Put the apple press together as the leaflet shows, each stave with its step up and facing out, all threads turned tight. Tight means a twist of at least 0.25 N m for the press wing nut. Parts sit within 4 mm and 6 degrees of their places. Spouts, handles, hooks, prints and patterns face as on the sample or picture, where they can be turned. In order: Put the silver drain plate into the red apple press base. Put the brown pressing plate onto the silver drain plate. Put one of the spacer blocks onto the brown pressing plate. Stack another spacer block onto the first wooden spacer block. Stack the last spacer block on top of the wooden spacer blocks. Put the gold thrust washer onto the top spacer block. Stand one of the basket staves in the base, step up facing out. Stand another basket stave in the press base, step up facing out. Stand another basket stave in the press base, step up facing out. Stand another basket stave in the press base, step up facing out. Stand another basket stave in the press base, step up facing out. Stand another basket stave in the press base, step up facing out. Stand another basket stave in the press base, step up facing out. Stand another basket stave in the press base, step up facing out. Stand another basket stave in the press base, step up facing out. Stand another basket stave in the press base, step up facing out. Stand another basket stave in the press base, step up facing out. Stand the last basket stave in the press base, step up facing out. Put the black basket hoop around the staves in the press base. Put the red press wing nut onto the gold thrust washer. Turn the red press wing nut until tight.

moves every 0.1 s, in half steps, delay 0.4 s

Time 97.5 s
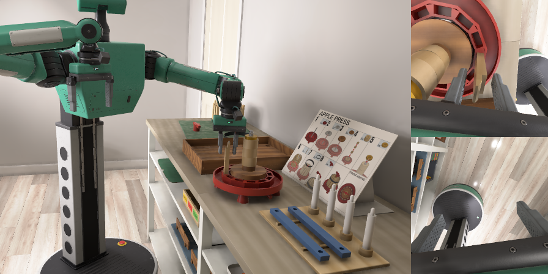C515 R419556524501600500437501423110e327515507 L523600569499600500400499497040e526552661

hold
L500498502498500500500
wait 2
L499486504
L499470504
L499444506
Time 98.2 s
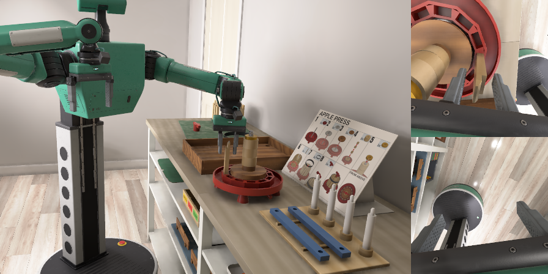C515 R419556524501600500437501423110e327515507 L523600568499600500400499497040e526552662

L499428514
L502438535
L504462563500498500500
L506484596
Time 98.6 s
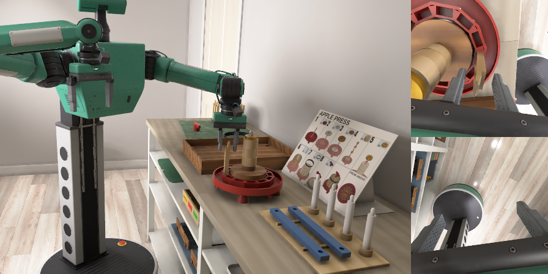C515 R419556524501600501437501423110e327515507 L523595569499600500400499497040e526550661

L509496619500498500500
L510504634
L509504638500498500500
L507504639502496500500
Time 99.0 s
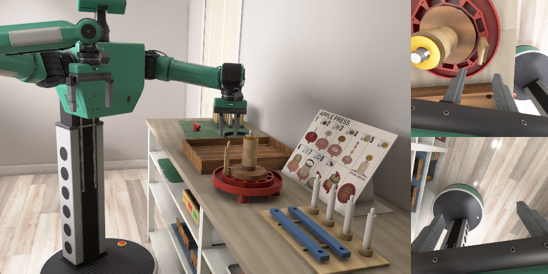C515 R418556524501600501437501423110e327515507 L523585577500600500400500496040e529546667

L508504640
L509504638
L508504640500498500500
L508504640500496500500
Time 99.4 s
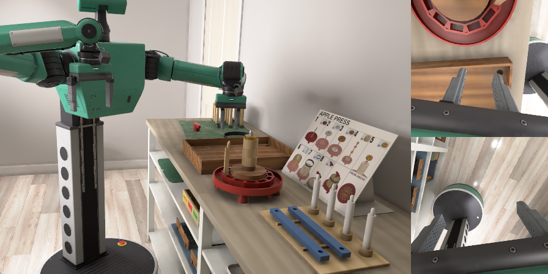C515 R419555524501600501437501423110e327515507 L526586604500600499400500495040e533548693

L507504637
L507504635
L509504636502498500500
L509504638
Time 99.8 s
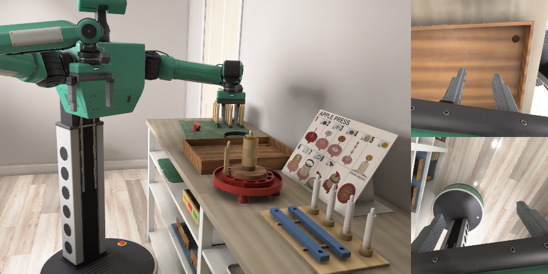C515 R419555524501600501437501423110e327515507 L528587633500600499400500493040e531547721

L507502635502496500500
L507502635
L507502635500498500500
L507504635500498500500
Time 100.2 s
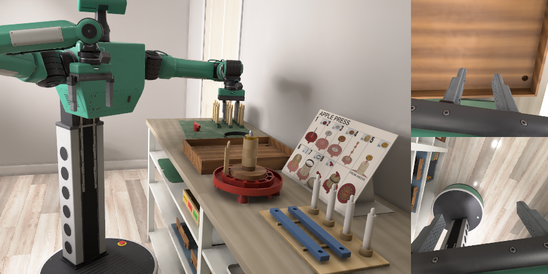C515 R419555524501600500437501423110e328515507 L530588665500600500400500491040e515542757

L507502635e395458572
L507502635500496500500e396464560
L508502633e400468549
L507504635e405468539
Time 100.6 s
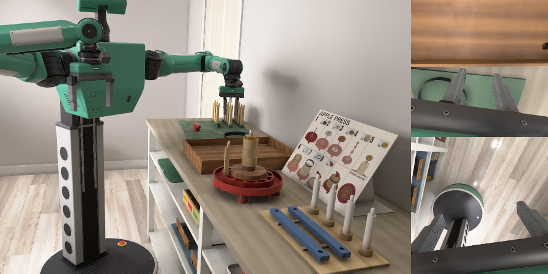C515 R419555524500600500437501423110e328515507 L532589690500600500401500490040e499534774

L507502635502498500500e413472531
L509502636502496499500e423480523
L510502634
L508502633
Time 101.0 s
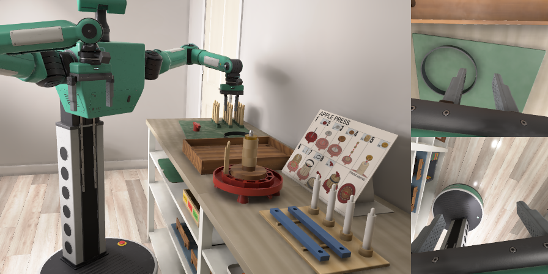C515 R419555524500600500437501423110e328515507 L534589719500600499401500488040e476526788

L507502635500498500500
L507502635500496500500e459498507
L507504635e470504505
L507502635502498499500e481504504
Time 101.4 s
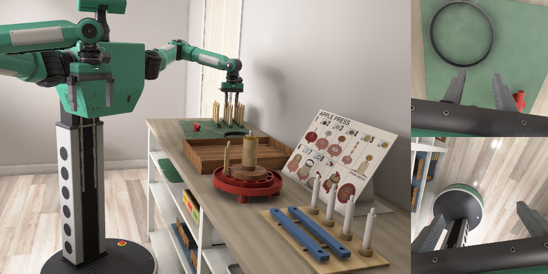C515 R419555524500600500437501423110e328515507 L536590747500600500401500486040e459521793

L508502633502498499500e491504502
L506502623e498506501
L506502606502498499500e504508501
L505500577
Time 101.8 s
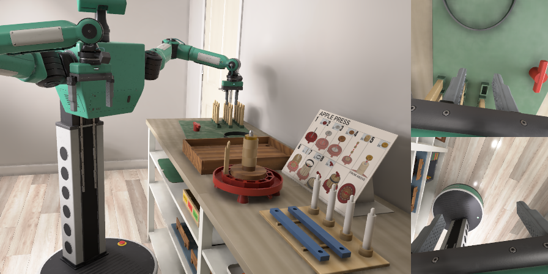C515 R419555524500600500437501423110e328515507 L538591776500600499401500484040e449519795

L502498546500498500500
L499498520
hold
hold
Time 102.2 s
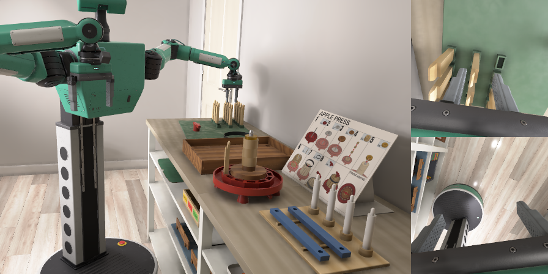C515 R419555524500600500437501423110e328515507 L540592800500600500402500483040e448521796

hold
hold
hold
L497498497
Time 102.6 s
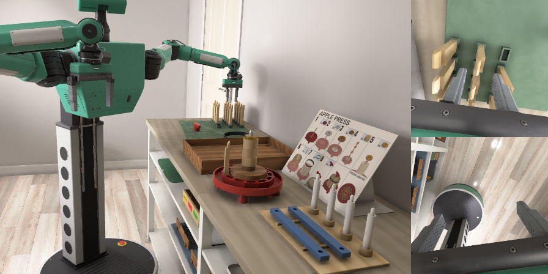C515 R419555524500600500437501423110e328515507 L540592804500600499402500482040e449521795

L497496495
L497496497
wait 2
L498508500
L499520498
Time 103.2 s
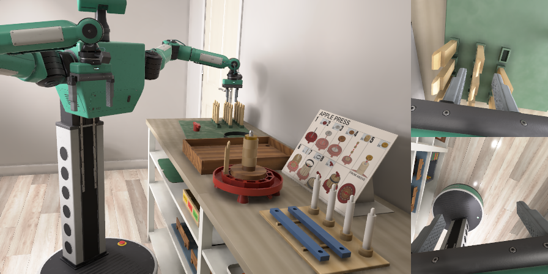C515 R419555524500600500437501423110e328515507 L540592804500600500402500482040e449521795

L499538498502502500500
L498550500
L498548500e506520501
L498538501e504516501
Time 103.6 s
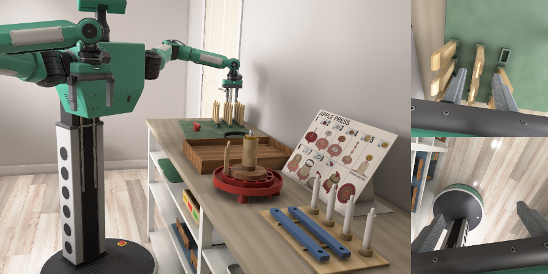C515 R419555524500600500437501423110e328515507 L540594803500600500402500482040e449521795

L498526501
L496516499
L499506498
hold
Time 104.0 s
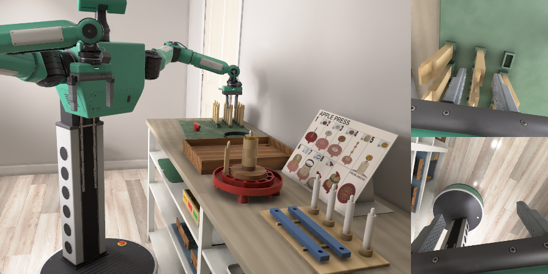C515 R419555524500600500437501423110e328515507 L540603803500600500401500483040e451523795

hold
L496498501500500498460
hold
hold
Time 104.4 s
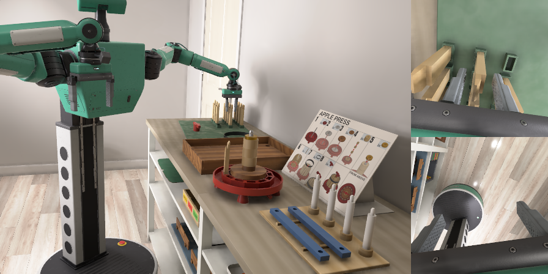C515 R419555524500600500437501423110e328515507 L540606803500600500401500483040e452525795

hold
hold
hold
L498482500
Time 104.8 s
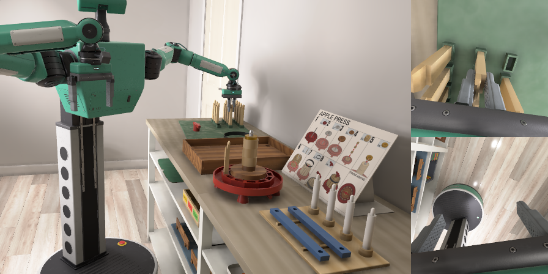C515 R419555524500600500437501423110e328515507 L540606804500600501401501483013e451524796

L499464498
L496442491
L492430480500498500500e484484500
L489438452e484486500
L486460421500498500500e484488500
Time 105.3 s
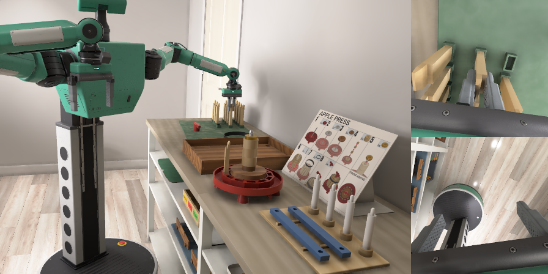C515 R419555524500600500437500423110e328515507 L540603803500600500401500483013e451523795

L482480393500496500500e488486499
L480490376498494500500e494486499
L478494367498494501500e507490497
L478496365498494501500e517498498
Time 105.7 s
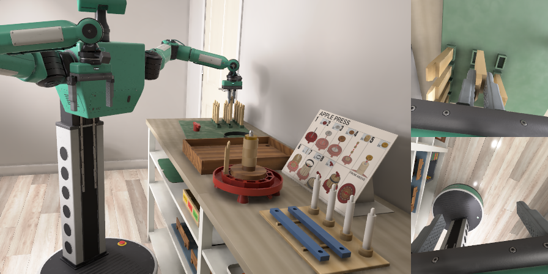C515 R419555524500600500437501423110e328515507 L539592796500600501402500482013e448521796

L478496364498494500500e528504496
L478496365498494500500e536502494
L476496365e547506492
L476496365500496502500e560514491
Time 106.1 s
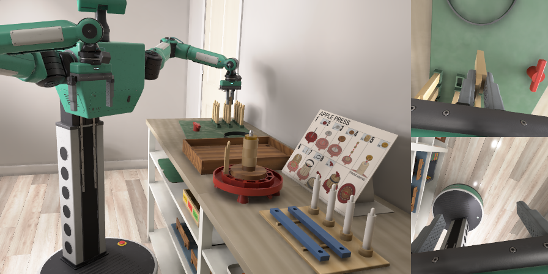C515 R419555524500600500437501423110e328515507 L535591767500600501403500477013e448518795

L478496365500494500500
L478496365498494500500
L478496367498494501500
L478496367500494502500
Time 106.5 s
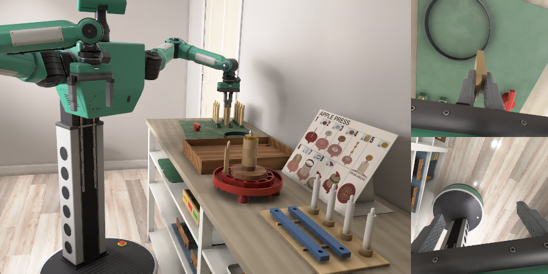C515 R419555524500600500437501423110e328515507 L531590742500600501403501475013e454519794

L478496367500494500500
L478496367498494500500
L478496367498494500500
L478496367500494500500
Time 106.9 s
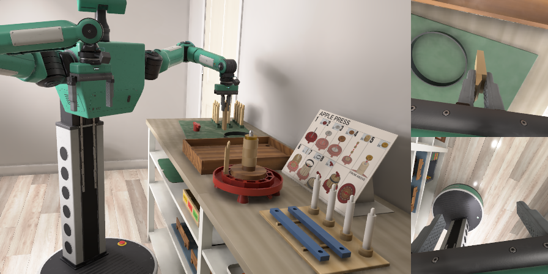C515 R419555524500600500437501423110e328515507 L526590710500600501405500470013e476524788

L478494367500494500500
L478494367e608554379
L478496367498496500500e596544369
L478496367498494500500e586538362
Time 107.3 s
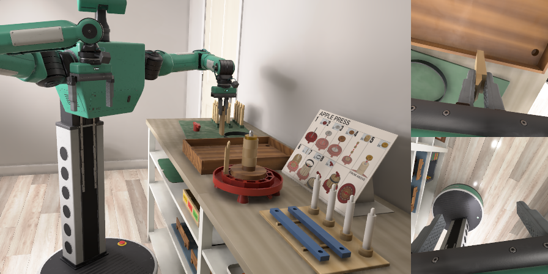C515 R419555524500600500437501423110e328515507 L522589682500600501406500466013e501535772

L476496367500494500500e575534355
L478494367500494500500
L478494367500494500500
L478496367498494500500
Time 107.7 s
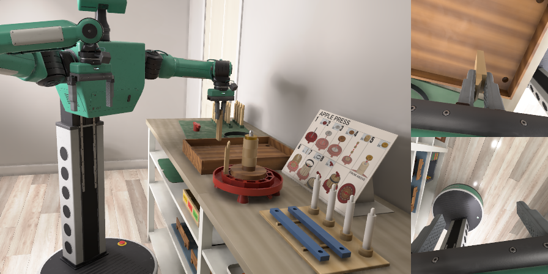C515 R419555524500600500437501423110e328515507 L518589657500600501407501463013e517543753

L477494369498494500500
L479496370e512500361
L480496368498496500500e505476366
L480494368498494500500e496470368
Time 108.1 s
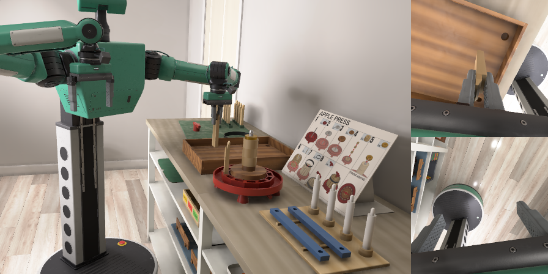C515 R419555524500600500437501423110e328515507 L514588629500600502409501459013e530550722

L483494369498494500500
L489496370498494500500
L508494370498494500500
L531494378498494500500
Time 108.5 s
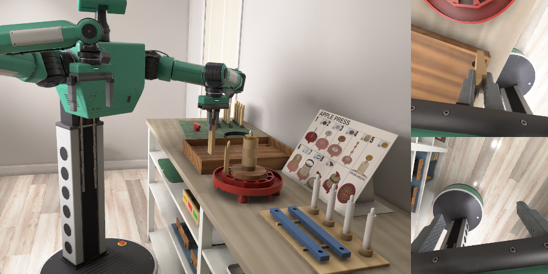C515 R419555524500600500437501423110e328515507 L509588600500600501411500455013e533549692

L558496403498494500500
L578496430496494499500
L579500463496494499500
L563508486
